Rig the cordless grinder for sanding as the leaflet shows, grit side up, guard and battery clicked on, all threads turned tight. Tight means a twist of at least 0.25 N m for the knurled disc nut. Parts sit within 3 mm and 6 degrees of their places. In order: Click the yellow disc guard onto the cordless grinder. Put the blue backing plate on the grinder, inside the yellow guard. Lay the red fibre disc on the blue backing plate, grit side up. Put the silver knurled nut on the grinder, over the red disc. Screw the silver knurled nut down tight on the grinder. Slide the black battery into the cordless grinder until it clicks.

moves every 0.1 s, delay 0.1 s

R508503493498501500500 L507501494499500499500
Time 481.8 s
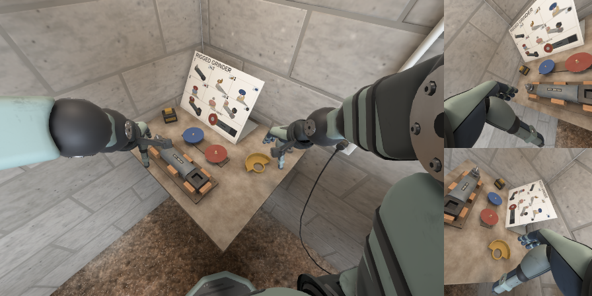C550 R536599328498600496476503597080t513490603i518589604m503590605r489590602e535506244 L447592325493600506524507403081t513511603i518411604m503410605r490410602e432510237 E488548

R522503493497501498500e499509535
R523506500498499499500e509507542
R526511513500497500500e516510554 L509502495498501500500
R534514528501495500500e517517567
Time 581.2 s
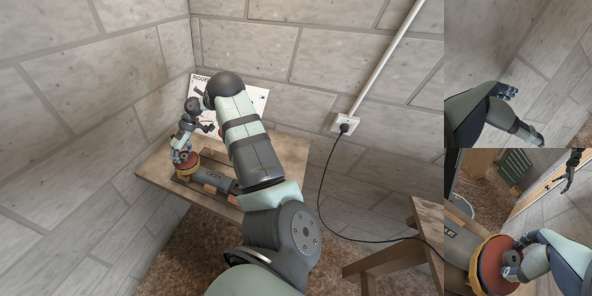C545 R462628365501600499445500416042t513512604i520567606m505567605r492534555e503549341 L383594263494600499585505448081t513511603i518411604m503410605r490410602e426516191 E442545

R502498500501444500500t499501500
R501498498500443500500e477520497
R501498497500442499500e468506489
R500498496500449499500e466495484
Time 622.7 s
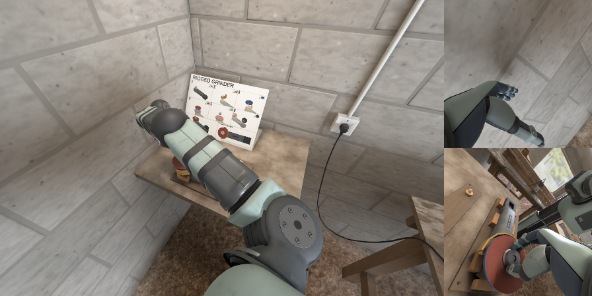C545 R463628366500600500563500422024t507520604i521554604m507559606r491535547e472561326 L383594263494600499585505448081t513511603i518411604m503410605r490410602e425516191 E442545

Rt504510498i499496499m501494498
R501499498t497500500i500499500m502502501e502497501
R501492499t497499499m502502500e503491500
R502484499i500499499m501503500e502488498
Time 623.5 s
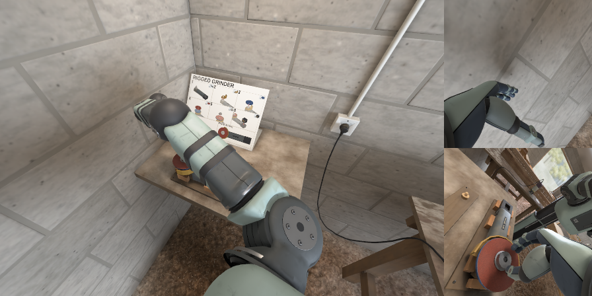C545 R463621366500600500562500422029t507518603i521557604m508562606r491535547e474554325 L383594263494600499585505448081t513511603i518411604m503410605r490410602e426516191 E442545

R501499499t504494501i499510501r500499505
Ri499505500r500499504
Rt502499500i499500500r500499503
Ri500499500
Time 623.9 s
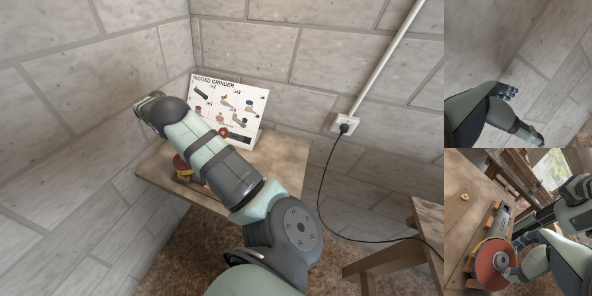C545 R463620366500600500562500421044t511511605i520568605m506567606r491534553e474553324 L383594262494600499585505448081t513511603i518411604m503410605r490410602e426516191 E442545

Rr500500501
hold
hold
hold
R501500498
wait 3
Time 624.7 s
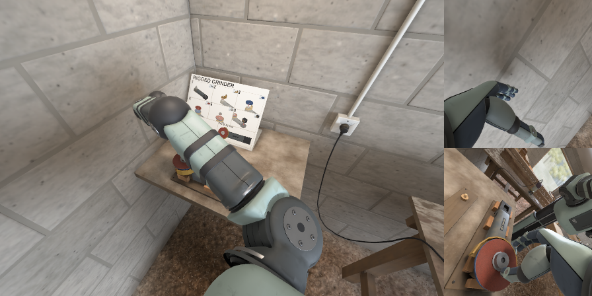C545 R463620366500600500562500421044t512511605i520568605m506568606r491534555e474553324 L383594263494600499585505448081t513511603i518411604m503410605r490410602e426516191 E442545

B500500498
B501501493
B502503486
B504504478
B505505470
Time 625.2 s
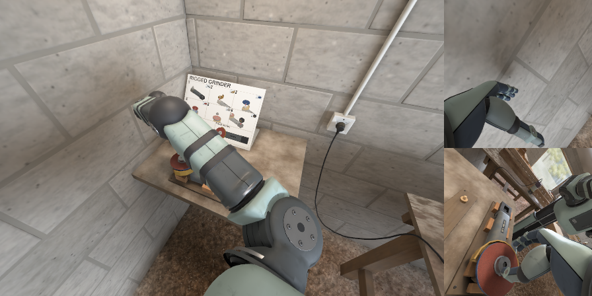C545 R462620366500600500562500421044t512511605i520568605m506568606r491534555e473553324 L383594263494600499585505448081t513511603i518411604m503410605r490410602e426516190 E442545

B506506463
B507507456
R501499498 B508508449
B509509443
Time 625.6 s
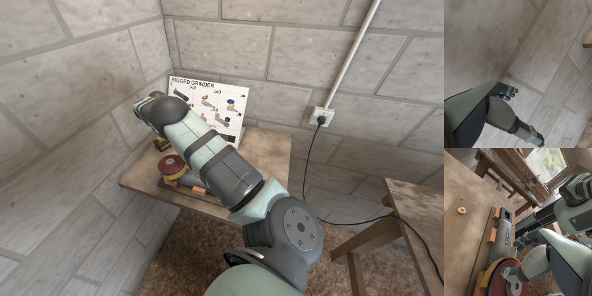C545 R463620366500600500562500421044t512511605i520568605m506568606r491534555e473553324 L383594263494600499585505448081t513511603i518411604m503410605r490410602e427516190 E442545

B510510437
B512510432
B512510427
B513511423
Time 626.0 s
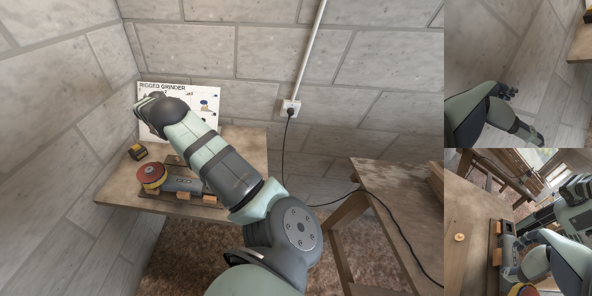C544 R462620366500600500562500422044t512511605i520568605m506568606r491534555e472554325 L383594263494600500585505448081t513511603i518411604m503410605r490410602e427516191 E442545

B514511418
R502501503500500500500 B515511416
R500502503 B515511414
B515512412
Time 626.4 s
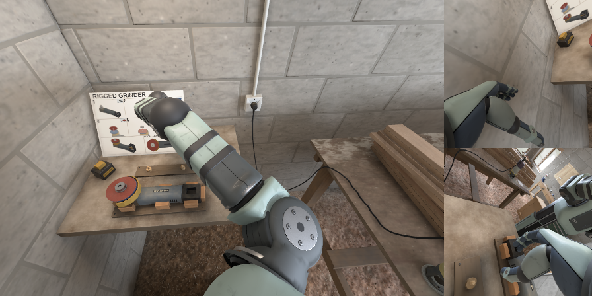C544 R462620368500600500562501422044t512511605i520568605m506568606r491534555e471555327 L383594265493600500585505448081t513511603i518411604m503410605r490410602e427516193 E442545

B516512412
B516513411
B516513413
B515513415
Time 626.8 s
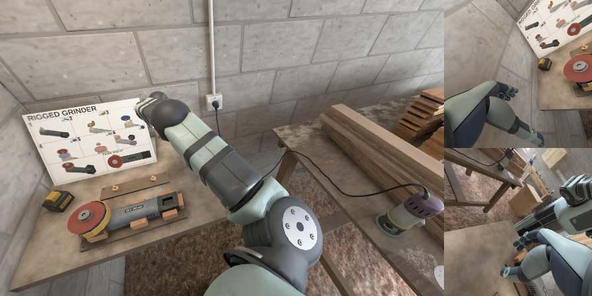C544 R462620368500600500562500422044t512511605i520568605m506568606r491534555e471556328 L383594266494600499585505448081t513511603i518411604m503410605r490410602e427517194 E442545

B515513418
B514514422
B513514424
B512513428
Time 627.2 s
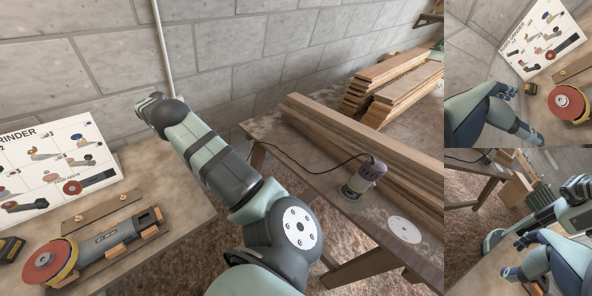C544 R462621367500600500562500421044t512511605i520568605m506568606r491534555e471555326 L383594264494600499585505448081t513511603i518411604m503410605r490410602e427516193 E442545

B510512432
B509511437
B508509443
B507508448
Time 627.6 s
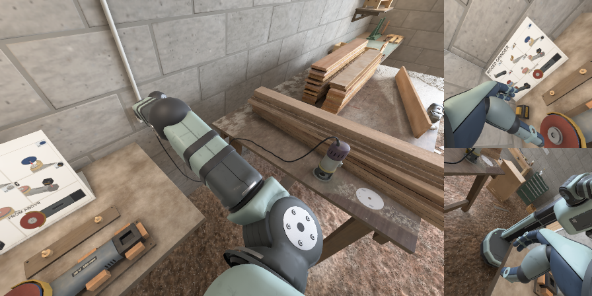C545 R462621366500600500562500422044t512511605i520568605m506568606r491534555e473554324 L383595263494600499585505448081t513511603i518411604m503410605r490410602e427516190 E442545

B505507455
B503507461
B503505469
B503504477
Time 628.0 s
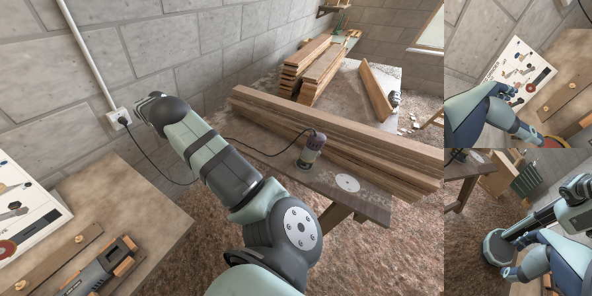C545 R463620365500600500562500421044t512511605i520568605m506568606r491534555e473553324 L384594262494600499585505448081t513511603i518411604m503410605r490410602e427516190 E442545

B502503485
B501501492
hold
hold
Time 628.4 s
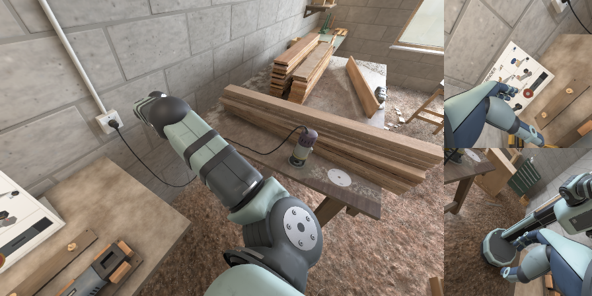C545 R463621366500600500562500421044t512511605i520568605m506568606r491534555e474553324 L383594263494600499585505448081t513511603i518411604m503410605r490410602e426516191 E442545

hold
hold
hold
E503500
E519501
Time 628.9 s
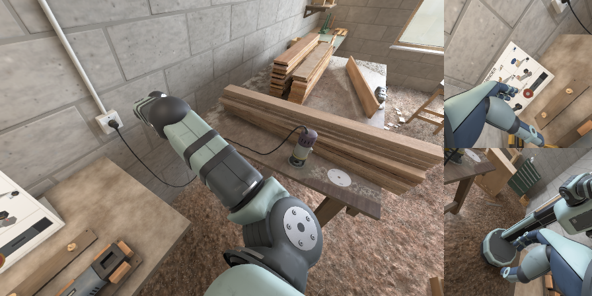C545 R462620366500600500562500422044t512511605i520568605m506568606r491534555e474553324 L383594263494600499585505448081t513511603i518411604m503410605r490410602e426516191 E442545

E545504
E578506
E609509
E635511
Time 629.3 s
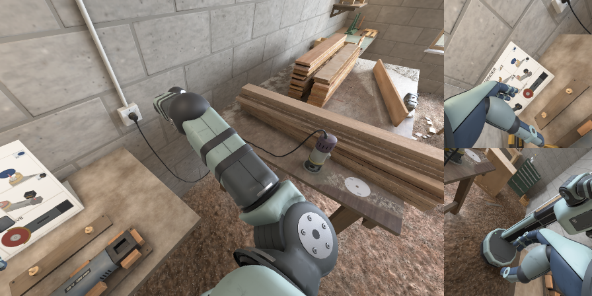C545 R483620370500600500550500413044t512511605i520568605m506568606r491534555e488553327 L389594279494600500577505436081t513511603i518411604m503410605r490410602e421515202 E451545

E652512
E659512
E656512
E642511
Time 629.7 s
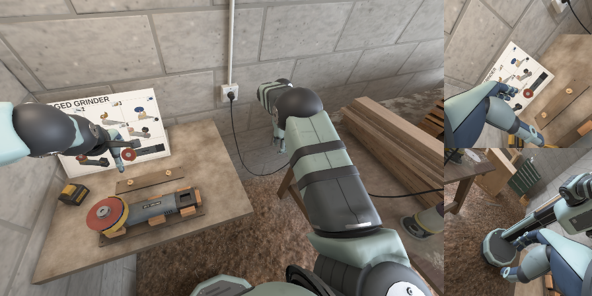C548 R565619355500600500493500400044t512511605i520568605m506568606r491534555e545552317 L437593333495600504528505404081t513511603i518411604m503410605r490410602e420515251 E485548

E619509
E588507
E553504
hold
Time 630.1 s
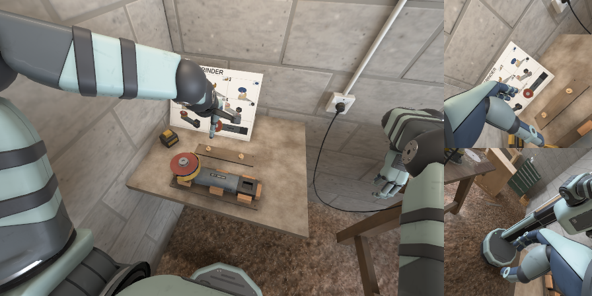C550 R620618304500600500442500418044t512511605i520568605m506568606r491534555e584551282 L499592351497600506474505403081t513511603i518411604m503410605r490410602e442514290 E516550

hold
hold
hold
hold
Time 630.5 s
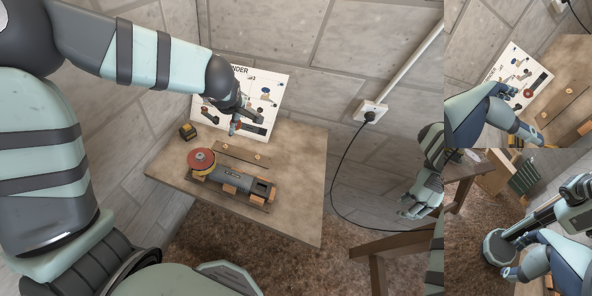C551 R626618293500600500435500424044t512511605i520568605m506568606r491534555e588551274 L510592351498600506466505406081t513511603i518411604m503410605r490410602e448514295 E521551

hold
R498497499500494500500 L493502504500496500500t500498501i500502501m500502500r500502500
R497496500500486500500 L486506511500492500500t500495501i500505501m500505500r500505500
R495495501500474500500 L474513522500485499500t500484504i500508503m500505501
R494494502500465500500 L463518531499478499500t500498500i500501500m500501500r500501500
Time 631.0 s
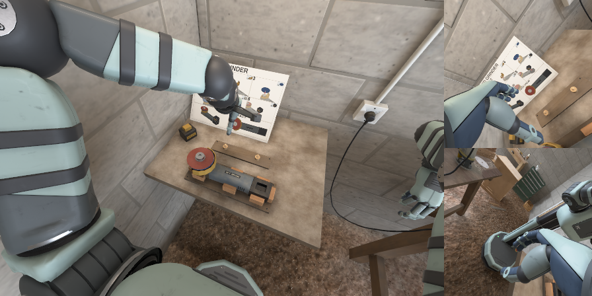C551 R626618294500600500446500416044t512511605i520568605m506568606r491534555e586550275 L506594354498600506473505404080t513507604i518415605m503414605r490414602e448514296 E521551

R493493503500459499500 L456521537499474498500t500495501i500503501m500501500r500501500
R493493503500457499500 L453522539499472499500t500505499i500498500
R493494502500457500500 L453523540499472499500
R494494501500457500500 L454522540500472499500
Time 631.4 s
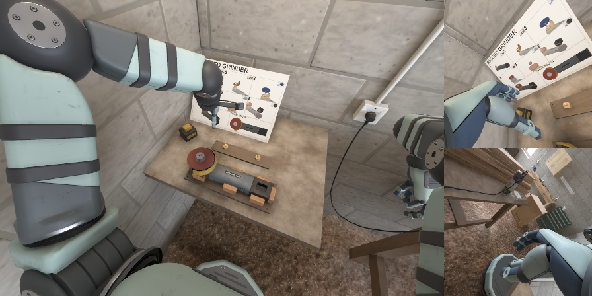C551 R624615295500600500502500400044t512511605i520568605m506568606r491534555e575541276 L489603370498600503511503401075t513503605i518416606m503415605r490415602e449519302 E521551

R495494501500457500500 L454522540500472499500
R495493502501457500500 L455523539500472499500
R494494503501457500500 L458526535499474499500
R494494502500457500500 L463529531499478499500
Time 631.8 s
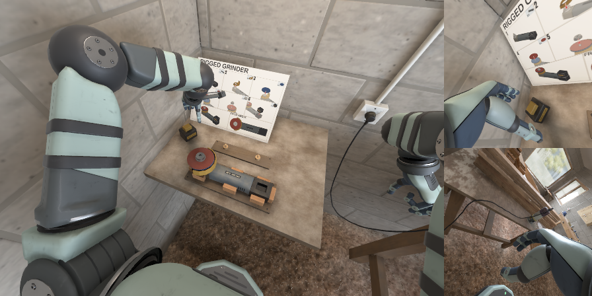C551 R622613296500600500560500420044t512511605i520568605m506568606r491534555e564529272 L470613386499600501549502413078t513506605i518416606m503415605r490415602e452529312 E521551

R495494502500457500500 L473534522500484500500
R496493502501457500500e482481483 L483537513501490500500
R495494502501457500500e486483482 L493531505501495500500
R495494501501457500500 L497522501
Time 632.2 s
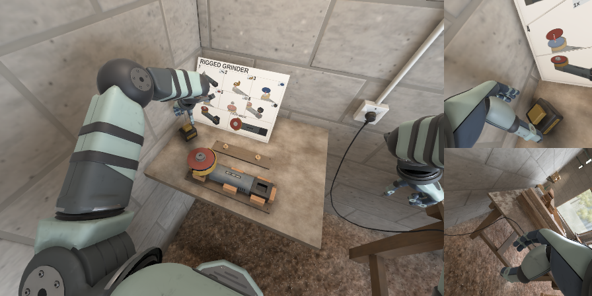C551 R620610297500600500596500471044t512511605i520568605m506568606r491534555e556520264 L459628395499600500566500425078t513506605i518416606m503415605r490415602e456544320 E521551

R495493502501457500500 L500511499
R496493502501457500500 L501503498
R496494502501457499500
R496494502500457499500 L501499498500500500500
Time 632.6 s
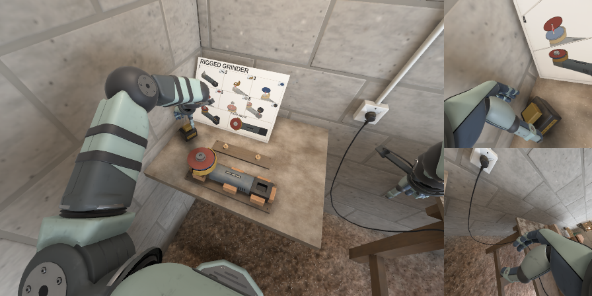C551 R618608299500600500594500533044t512511605i520568605m506568606r491534555e555512254 L459632395499600500567501426078t513506605i518416606m503415605r490415602e457548322 E521551

R496494502500458500500
R496494502500460500500 L500499499
R497495501501469500500
R498496500500479499500
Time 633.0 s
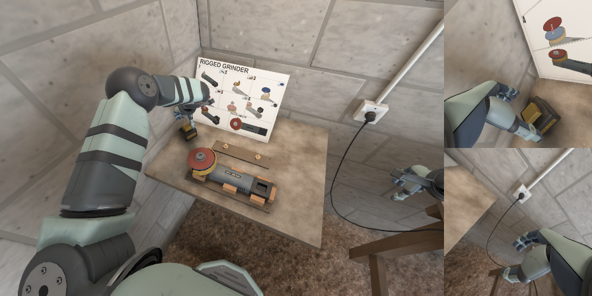C551 R616606300500600500561500579044t512511605i520568605m506568606r491534555e566508243 L459632396499600500567501426078t513506605i518416606m503415605r490415602e456548322 E521551

R498498500500489500500
R499499500500496500500
R499499499
hold
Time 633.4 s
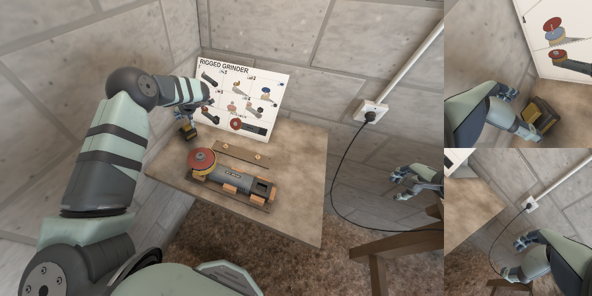C551 R615605300500600500549500587044t512511605i520568605m506568606r491534555e571508240 L459632396499600500567501426078t513506605i518416606m503415605r490415602e456548322 E521551

hold
hold
R500500499 L500498498
R501500499
L499498498
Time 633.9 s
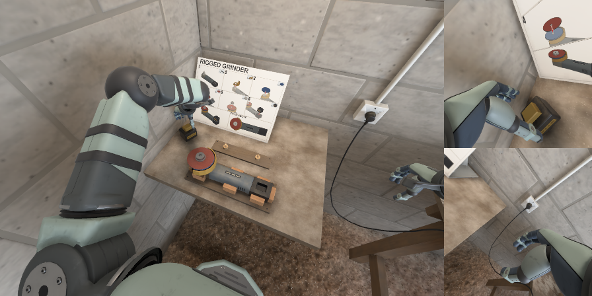C551 R615605300500600500549500587044t512511605i520568605m506568606r491534555e571508240 L459632395499600500567501426078t513506605i518416606m503415605r490415602e456548322 E521551

L499499498
hold
hold
L500505499
L499512500
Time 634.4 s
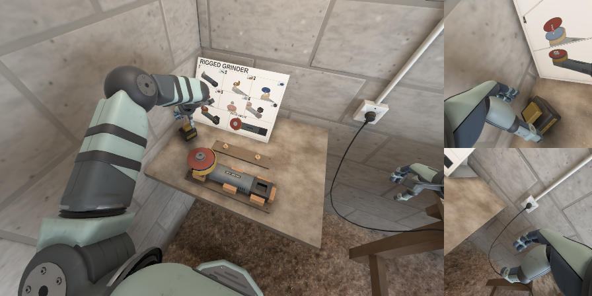C551 R616605300500600500549500587044t512511605i520568605m506568606r491534555e571508240 L459632395499600500567501426078t513506605i518416606m503415605r490415602e456547322 E521551

L499520500
L499525500
L499526499
L499522499
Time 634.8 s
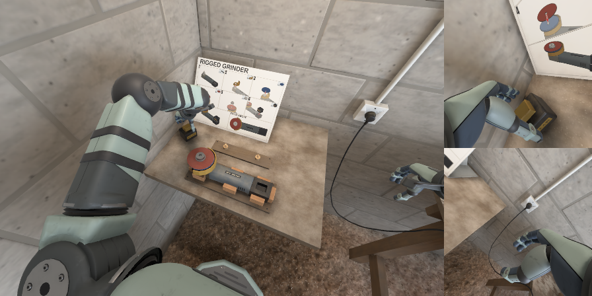C551 R616605300500600500549500587044t512511605i520568605m506568606r491534555e571508240 L459639396499600500567501426078t513506605i518416606m503415605r490415602e457553324 E521551

L499516499
L500511499
hold
hold
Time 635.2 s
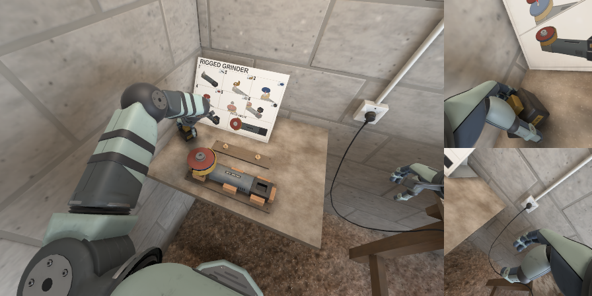C551 R616605300500600500549500587044t512511605i520568605m506568606r491534555e571508240 L459647396499600500567501425078t513506605i518416606m503415605r490415602e458558325 E521551

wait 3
Rt500499500i500501500
Rt500495501i499506501m499504500r500499504
Rt500487501i499514501m499511501r500501521
Rt500482499i498516499m498517500r498523543
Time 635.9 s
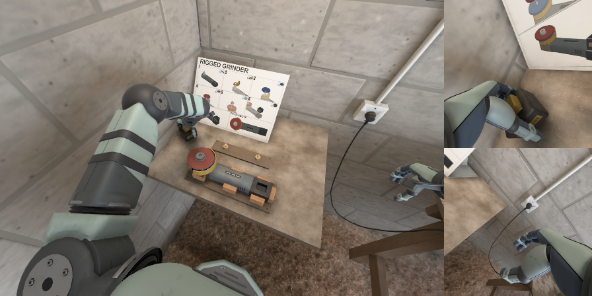C551 R616605300500600500549500587050t512508605i520572606m505570606r491533558e571508240 L459647396499600500567501425078t513506605i518416606m503415605r490415602e458558325 E521551

Rt500484498i498514498m498517499r498546542
Rm499512499r498554523
Rr500533505
Rr500517498
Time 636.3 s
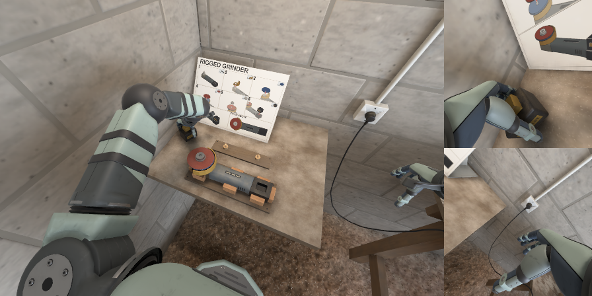C551 R616605300500600500549500587080t512491604i518589604m504589606r489580604e571508240 L459647396499600500567501425078t513506605i518416606m503415605r490415602e458558325 E521551

hold
hold
Lt500499500i500498499m500501500r500502500
Lt500495500i500501499m500505500r500505500
Li500501499r500505500
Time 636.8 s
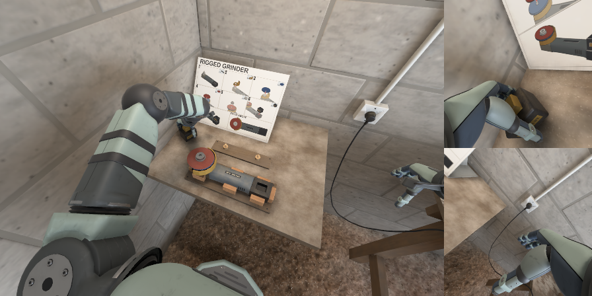C551 R616605300500600500549500587080t512490603i518589604m504590606r489590602e571508240 L459647396499600500567501425078t513506605i518416606m503415605r490416602e458558325 E521551

Lt500496500i500500499m500505500r500505500
Lt500496500i500498499m500505500r500505500
Lt500496500m500505500r500505500
L500500498t500496500i500492498m500505500r500505500
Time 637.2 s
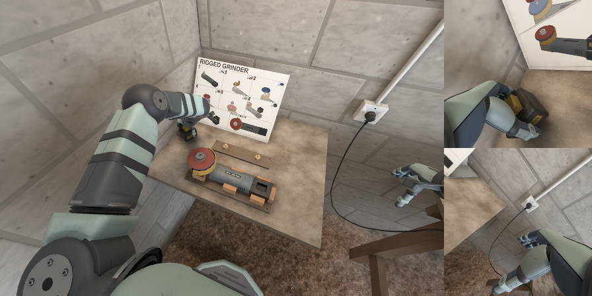C551 R616605300500600500549500587080t512490603i518589604m504590606r489590602e571508240 L459647396499600500567501425067t513500605i517421607m504422605r490422602e458558325 E521551

Lt500496500m500505500r500505500
Lt500496500m500505500r500505500
Lt500496500m500505500r500505500
Lt500496500m500500499r500499500
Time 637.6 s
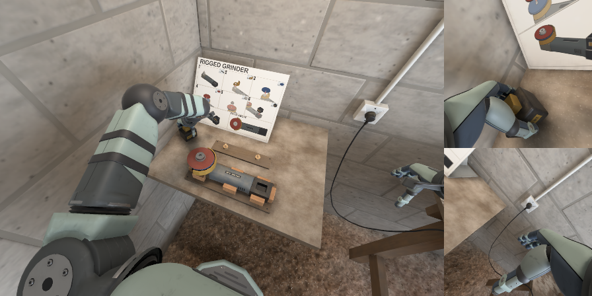C551 R616605300500600500549500587080t512490603i518589604m504590606r489590602e571508240 L459647396499600500567501425063t513495605i517414605m504428605r490428602e458558325 E521551

Lt500489500i500506502m500503500r500497500
Lt502464492i499522503m500510498
Lt505446477i499536501m500519495r500501500
R498499499500500501500 L499498499t506445471i499534498m501524493r500510499
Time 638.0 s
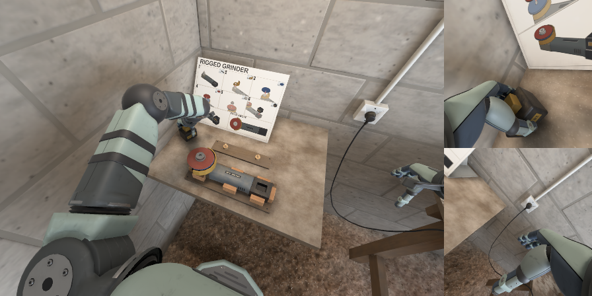C551 R616605300500600500549500587080t512490603i518589604m504590606r489590602e571508240 L459647396499600500567501425054t513490605i517421607m503427605r490426602e458558325 E521551

R493499502503500506500 L499491499t506444468i500530497m501528492r500512499
R486498505506499512500 L499483499i500531495m501529492r501512499
R476497509511499522500 L500471499t506444467m501528492
R467497513515498531500 L501462498i500528494r501511499
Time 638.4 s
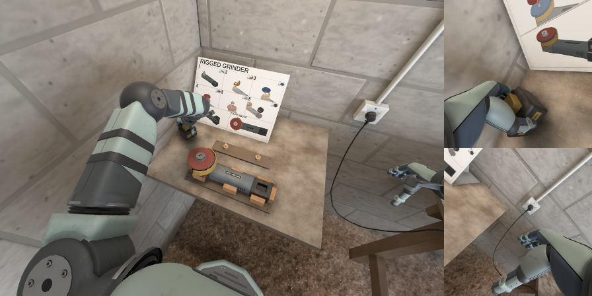C551 R613605301492600504549501587080t512490603i518589604m504590606r489590602e574508237 L459645395500600500567500425049t514489605i517427607m503428605r489428602e458556324 E521551

R461498516517498536500 L502457498e496480494
R459499518518498538500 L503457497499499499500
R457500520518498539500 L508458493498498497500
R456500520518498539500 L514459488496497495500
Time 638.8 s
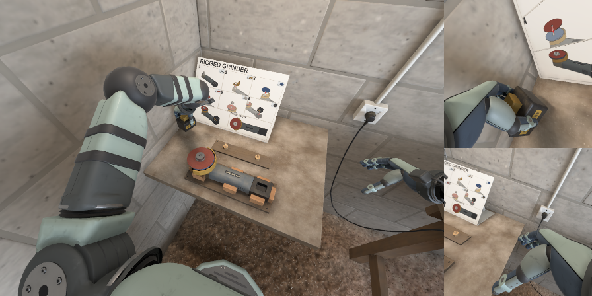C551 R595604310447581524546503589080t512490603i518589604m504590606r489590602e593516229 L459629396500600500567500426049t517489605i517427606m504428605r490429602e455547322 E521551

R456500519518498539500 L525464479493496491500t501444467i500529496
R456500519518498538500 L534470473491494487500
R459501518517498536500e528568532 L538477469490494485500
R461502517516499533500e513567543 L538484469490494485500
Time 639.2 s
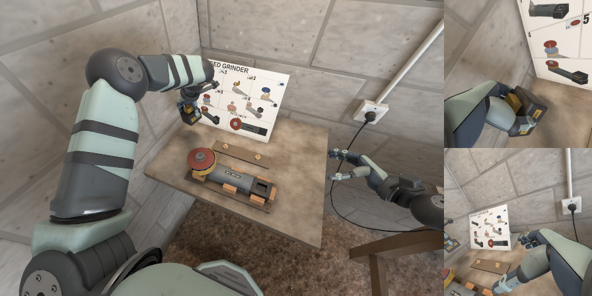C551 R575603319413532537540505591080t512490603i518589604m504590606r489590602e613539232 L469615388513599492571485431049t517489605i517427607m504428605r490429602e455538317 E521551

R460502518515499532500 L537487469490493485500
R458502518515499532500 L539487468489493485500
R462502515514499530500 L541485467489493484500
R471502510510499523500e483558528 L543484465488492483500t501444467
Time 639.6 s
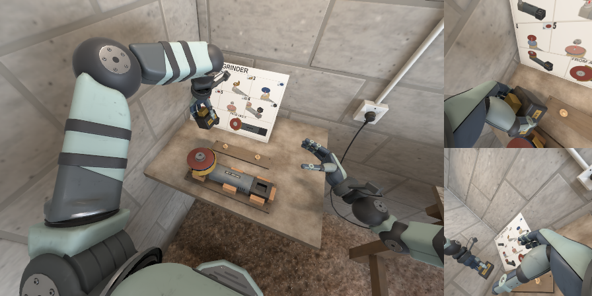C551 R559602327409481536537502593080t512490603i518589604m504590606r489590602e615567250 L487609375535592480571460441049t517488605i517426607m503428605r490429602e455534315 E521551

R482501505506499515500e488538514 L544484463488492483500
R491500501e494520505 L545485461488492482500
R497500499501500502500 L545485461488492482500
L545485463488492482500
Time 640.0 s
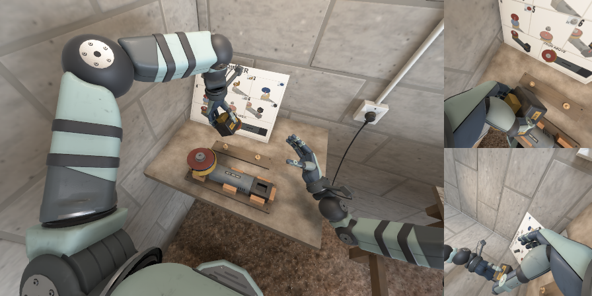C551 R551602330416457532535501594080t512490603i518589604m504590606r489590602e610584257 L507603360559576472563435458049t514489605i517427607m504428605r490428602e451533314 E521551

L544486465488493483500
L542487466488493484500
L535488471490494486500
L524491479493496490500t503444468i501529496
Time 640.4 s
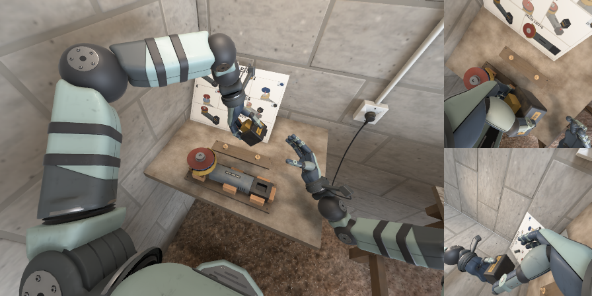C551 R551602330416456532536501593080t512490603i518589604m504590606r489590602e610584257 L526596345578554468549416477049t513489605i517427607m504427605r490428602e447537317 E521551

L513495488497497494500
L505497494
L501498498
hold
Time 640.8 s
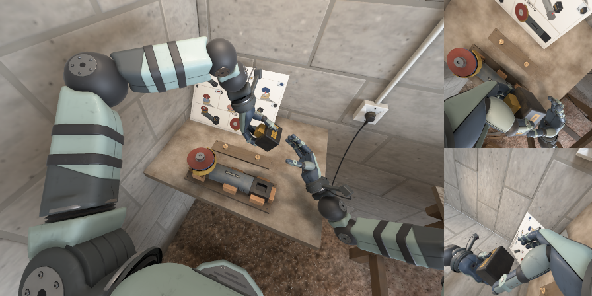C551 R551602330416456532536501593080t512490603i518589604m504590606r489590602e610584257 L534594340584544469541410484049t509489605i518427607m504427605r490426602e445540318 E521551

L499499499499501500500
Lt510444469i499527496r500513499
L499499499500500500500
hold
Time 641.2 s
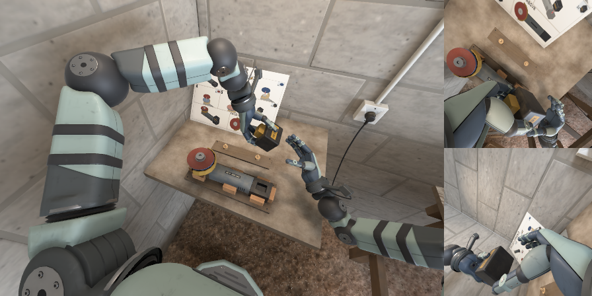C551 R551602330416456532536501593080t512490603i518589604m504590606r489590602e610584257 L534594340584544468541410485049t507489604i519428607m505427605r490425602e445540318 E521551

Lt510444468
hold
hold
R498499499
Lt510444468i498528496
